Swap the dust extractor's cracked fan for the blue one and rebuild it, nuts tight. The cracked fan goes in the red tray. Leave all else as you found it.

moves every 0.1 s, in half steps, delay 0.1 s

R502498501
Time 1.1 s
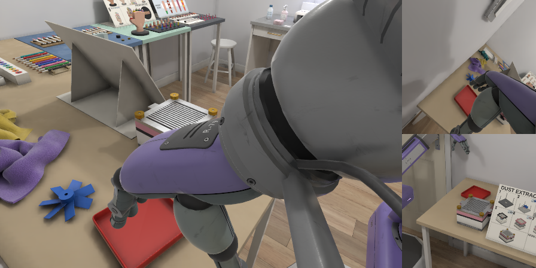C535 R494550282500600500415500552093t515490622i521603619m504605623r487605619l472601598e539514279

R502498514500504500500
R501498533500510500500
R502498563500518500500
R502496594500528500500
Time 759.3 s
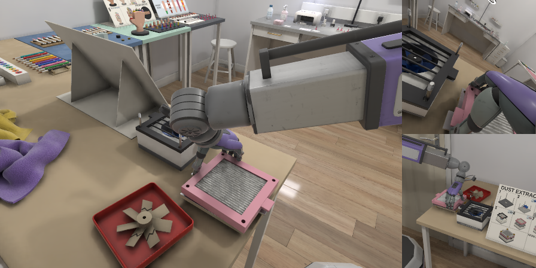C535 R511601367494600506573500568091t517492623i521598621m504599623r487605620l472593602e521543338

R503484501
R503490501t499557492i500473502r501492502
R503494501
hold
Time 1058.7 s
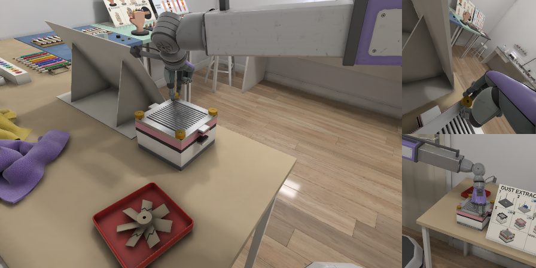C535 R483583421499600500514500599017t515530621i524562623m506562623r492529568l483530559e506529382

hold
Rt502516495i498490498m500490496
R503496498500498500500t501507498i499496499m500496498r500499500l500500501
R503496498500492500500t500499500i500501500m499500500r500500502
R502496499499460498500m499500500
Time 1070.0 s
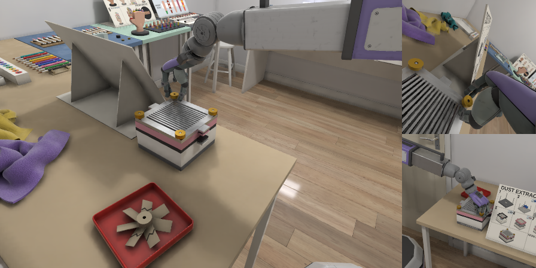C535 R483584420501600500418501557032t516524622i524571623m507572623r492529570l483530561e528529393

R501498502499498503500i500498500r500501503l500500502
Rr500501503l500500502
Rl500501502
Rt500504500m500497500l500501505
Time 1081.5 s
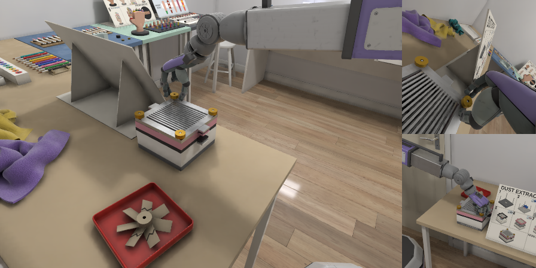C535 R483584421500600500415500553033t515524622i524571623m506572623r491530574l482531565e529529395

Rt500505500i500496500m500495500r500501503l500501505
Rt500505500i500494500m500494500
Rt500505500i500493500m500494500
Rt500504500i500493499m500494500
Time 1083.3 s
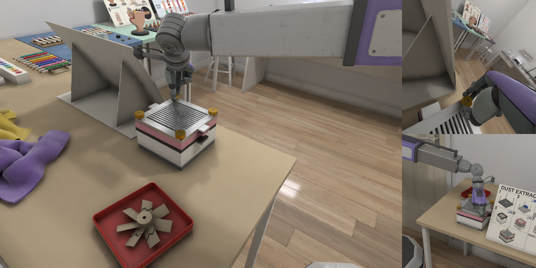C535 R483584421499600500513500599017t515531622i525562623m506564623r492528568l483530558e506529382

hold
hold
R502496499500496500500t501512496i498494498m500493497r500500499
R502494499500488500500t500501500i500499500m500499500r500500501
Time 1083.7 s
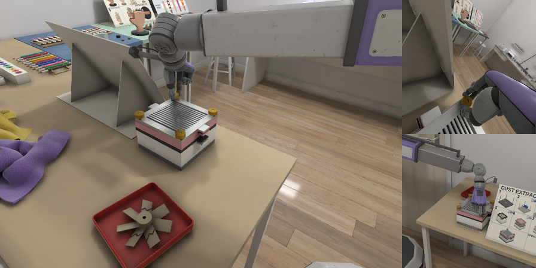C535 R483584421500600500515500599017t515532622i525562623m506564623r492528566l483531557e505529382

R502496499500454500500t500499500i500501500m500501500
R503496501500418500500t500499500
R504498500498398501500i500501500m500500499
R503498501498398501500t499499500m500501500
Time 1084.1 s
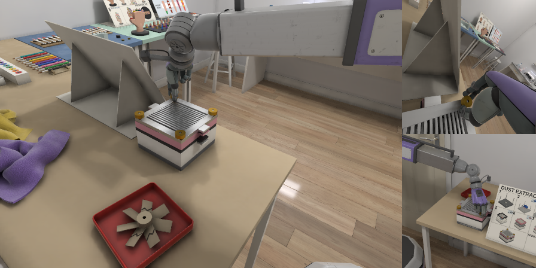C535 R483584420501600500473500596021t516529622i525564623m506566624r492528567l483531557e513529382

R503498501499398503500t499496500i500503500m500505500
R503498501499404503500t500494500i499508500m500507500r500500503l500499505
R503496501500438504500t500496500i499506500m500505499r500501506l499501509
R501496502m500501500l499500506
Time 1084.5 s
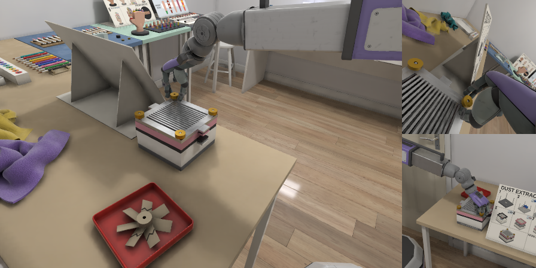C535 R483584420501600501416500554032t515525622i524571623m506572623r492528570l483530561e529529394

Rm500499500l500501504
Rr499501503l500501502
Rt500503500i500496500m500498500r499502505l500502506
Rt500506500i500493500m500494500
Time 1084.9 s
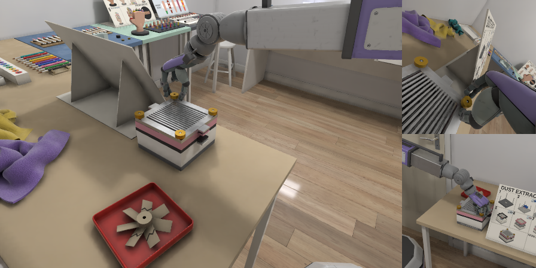C535 R483584421500600500415500553032t515524622i524571623m506571623r492530574l482531565e529529395

Ri500493500
Rt500505500i500492499m500494500l500500502
Rt500499500i500493499m500494500
Rt500499500i499499500m500494500
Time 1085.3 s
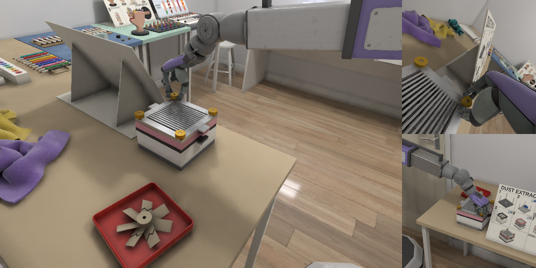C535 R483584421500600500415500553020t515529623i524563623m506565623r491531578l482532570e529529395

Rt501506498i499497499m500497498
Rt501516495i498494499m499495497r500499496l501500498
Rt502523492i498489497m499491495l501499496
Rt501516495i499492498m500493497r500499496l502499496
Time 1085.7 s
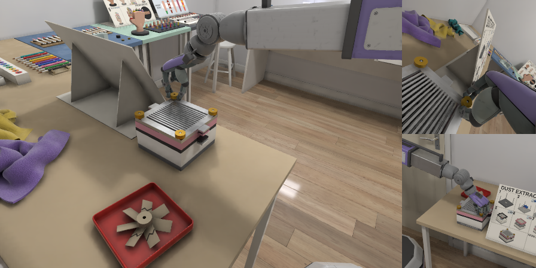C535 R483584421500600500415500553018t515530622i524562623m506564623r491531576l482532568e529529395

R503498501500506500500i499491498m500492497r500499496l502499496
R503498501499540498500r500499496l502500496
R502500499499578498500t501516495r500499496l501499496
R502500499502600499500t502517494i498491498m499491496r500499496l501499496
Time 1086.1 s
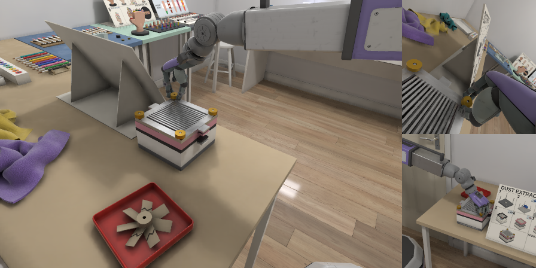C535 R483584421500600499427501569017t514531622i524562623m506564623r491530573l484531563e528529393

R503498501502606499500t503519493i498490498m499489496r500499496l500499496
R503498501502606499500t504520492i498489497m499488495r500499496
R504498500502604499500r500499496l500501498
R504498500502568499500r500500496
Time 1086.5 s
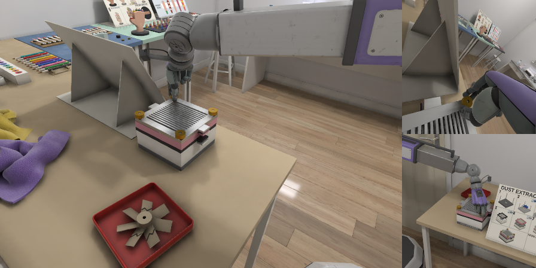C535 R483584421499600499503501600017t515531622i524562623m506564623r492528568l484530558e509529382

R504498500502528499500r500500496l500501499
hold
hold
R503496501499496498500t501516495i498490498m500491497r500500498
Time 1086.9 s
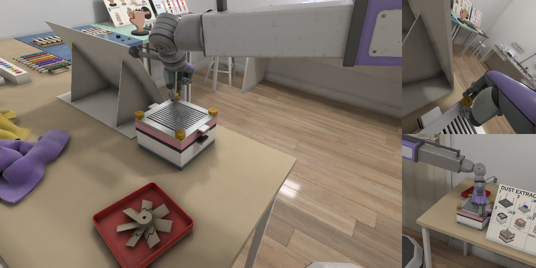C535 R483584421499600500516500599017t516531622i525562623m506564623r492528566l483531557e505529382

R503496501499486498500t500506498i499496499m500497499r500500499
R504496500500452500500t500499500i500501500m500501500r500500501
R503496498500416500500
R503498498498398501500i500501500m500501500
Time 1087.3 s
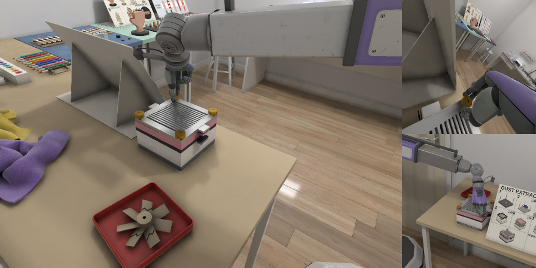C535 R483584421500600500493500600020t516529622i525564623m506565623r492528566l483531557e509529382

R503498501498396501500t499499500i500500499m500501500
R503498501499396503500t499497500i500501500m500502500r500500499
R503498501500400504500t499494499i500506499m500506499r500501502l500500502
R501496502500438504500t500496500i499507500m500506499r500501506l500499506
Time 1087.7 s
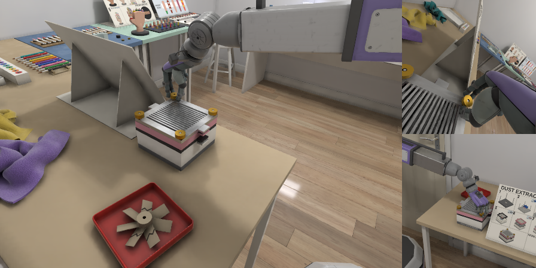C535 R483584420501600500427501568024t515528622i525566623m506568623r492528567l483531557e525529389

R501496502502476503500i499504500m500503500l499501507
R501496502r500500505l500500507
Rm501499500r500501503l499502508
R503498501498500501500r500501503
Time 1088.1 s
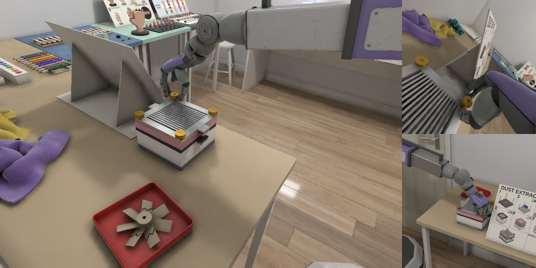C535 R483584421500600501415500553032t515525622i524571623m506572623r492529573l483531565e529529394

Rr500501502l500501505
Rt500503500i500496500m500497500r499501503l500501503
Rt500505500i500495500m500495500
Ri500494500
